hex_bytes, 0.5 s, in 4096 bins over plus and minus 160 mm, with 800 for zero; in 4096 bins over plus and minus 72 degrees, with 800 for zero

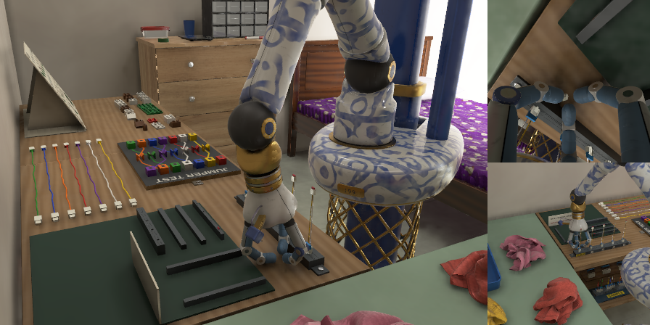R 69 427 651, 22 97 7, -67 10 74, 15, tips 0 -16 133, 13 8 133, -13 8 133. Camera 430, 0 36 93, 100 -1 0

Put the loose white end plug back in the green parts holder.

7F67F5834800800800E728008178007EC7F380080F7F4800
